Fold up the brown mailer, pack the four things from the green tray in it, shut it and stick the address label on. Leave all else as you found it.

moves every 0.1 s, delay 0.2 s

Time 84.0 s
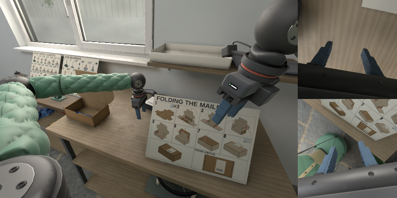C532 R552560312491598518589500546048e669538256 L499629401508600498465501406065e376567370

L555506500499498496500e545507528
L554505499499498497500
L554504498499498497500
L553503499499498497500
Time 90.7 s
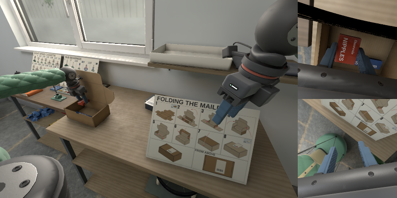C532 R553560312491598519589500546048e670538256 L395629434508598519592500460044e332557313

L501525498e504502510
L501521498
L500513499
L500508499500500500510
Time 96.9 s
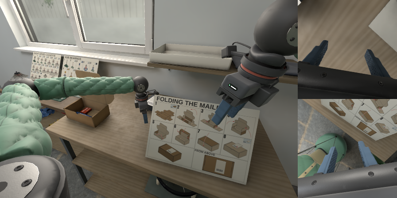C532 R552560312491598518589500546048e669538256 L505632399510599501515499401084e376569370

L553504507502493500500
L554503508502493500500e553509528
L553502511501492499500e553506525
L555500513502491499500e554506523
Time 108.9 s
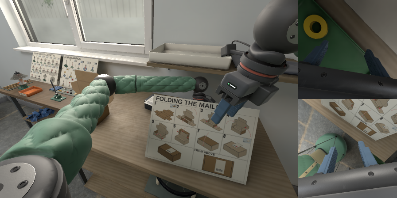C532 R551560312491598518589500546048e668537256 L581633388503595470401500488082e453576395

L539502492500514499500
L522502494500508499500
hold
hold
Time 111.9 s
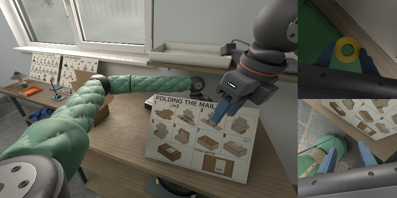C532 R551560312491598518589500546048e668537256 L566631387513596474404505472054e433576393

L451496504499484499500e446499485
L453496506499484499500e449499483
L453497507499484499500e451496481
L453498507498484499500e452496479
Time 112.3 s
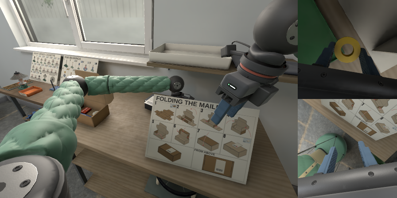C532 R551560312491598519589500546048e668538256 L545630389522595477414507449054e408574387

L450499508497483499500e452496476
L450499510497483499500e453494474
L449498511497482500500
L447497511497481501500
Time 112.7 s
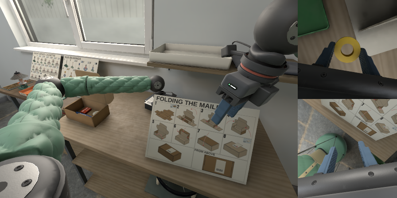C532 R552560312491598519589500546048e669538256 L524630394529594480430507429054e385571376

L447495509497481501500
L447492506497481501500
L446488502498480501500
L448485499499481501500
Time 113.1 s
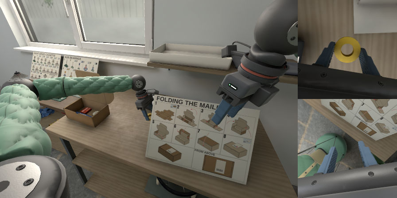C532 R552560312491598519589500546048e669538256 L501628398533593485453502412054e365567361

L448482498500481501500
L448481498500481501500
L448481500499481501500
L449482503499482501500e472492460
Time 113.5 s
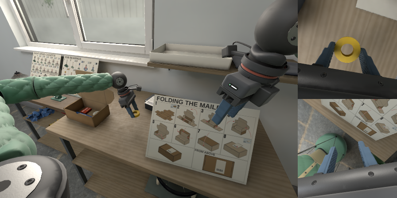C532 R552560312491598519589500546048e669538256 L479622398535593494481501402054e348561342

L449484507500483501500e478494463
L449485511500484501500e481495466
L450488515500484501500e486496472
L450490520500485501500
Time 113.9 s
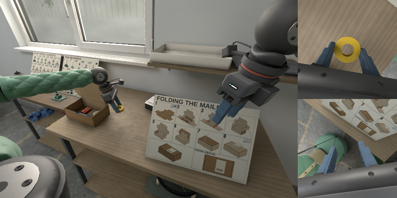C532 R552560312491598519589500546048e670538256 L456615402535594503507500400054e337557324

L451493523499486502500
L451496526499486502500
L453501528500487502500
L454507528500487502500e498501496
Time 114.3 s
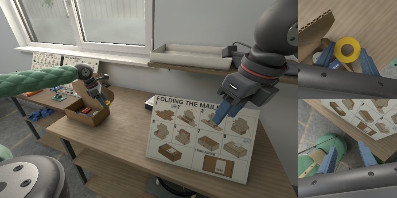C532 R552560312491598519589500546048e670538256 L438613411532594508526499403054e333556316

L461518525500489501500
L469530521500492501500
L482538512
L495539503501499501500
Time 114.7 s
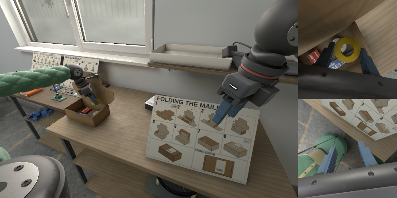C532 R553560312491598519589500546048e670538256 L418621424529595513543499410054e332555313

L501535499
L501527498
L500519498e503505508
L500512498500499500511
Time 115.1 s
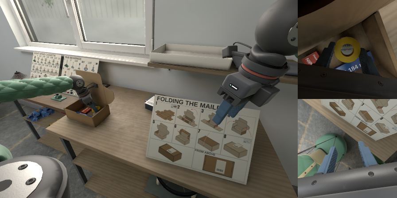C532 R553560312491598519589500546048e670538256 L417637425528595513544500410054e333554315

L500505499
hold
hold
hold
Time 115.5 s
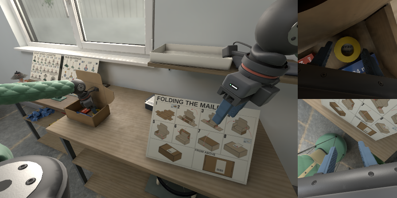C532 R553560312491598519589500546048e670538256 L417641425528595514545500411065e333555316

hold
R516502502500501500500 L501481499
R532506505501502501500 L500465499
R540507506501503501500 L501457498
R541507506501503501500 L501457497501500500483
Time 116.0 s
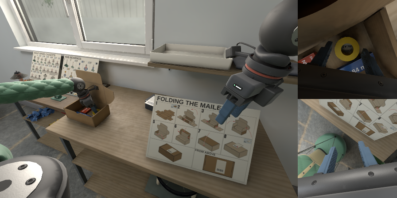C532 R559562314491598519590500545048e674542250 L417634425528595514545500411065e333555314

R539507507500503501500 L504461494e499503498
R538507508500503501500 L508465489500501500500
R537507508501503500500e511511475 L514473481500501502500
R538507507501503500500 L518481474501500504500
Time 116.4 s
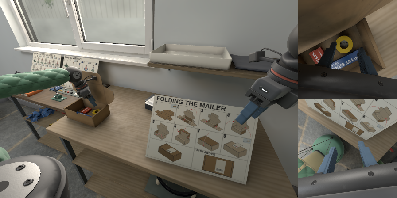C532 R576565317490598520591501541048e680549238 L418618423528595514544501410048e331555311

R535505505501503500500 L517483475502499505500
R531505504501503501500 L514484479502499506500
R517503503 L508490487
R506500501
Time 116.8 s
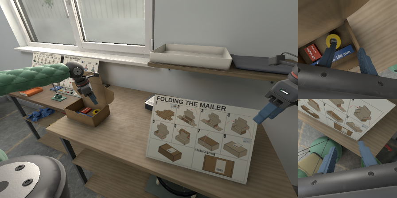C532 R590568320490597521593502537048e684554227 L425610413521596517545506411048e330553309

R499498500500500499500
hold
R500499498
B497504502
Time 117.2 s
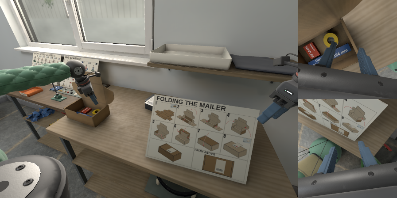C532 R592568321490597521593502536048e684554227 L426610412520597517545506411048e330553309

B492511506
B485520510
L496499499500500500500 B479528515
B474534518
